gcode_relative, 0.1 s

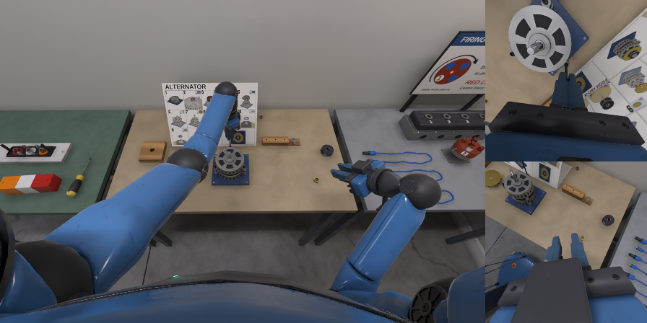R 456 -264 306, 60 38 -70, 65 -74 16, 20. L 679 105 168, 0 0 -100, 80 60 0, 4. Base. Camera 98 6 888, 53 4 -84, 8 -100 0

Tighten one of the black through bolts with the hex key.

T2 G91 G1 X0.0 Y0.0 Z0.0 A0.0 B0.0 C0.0 S0.1
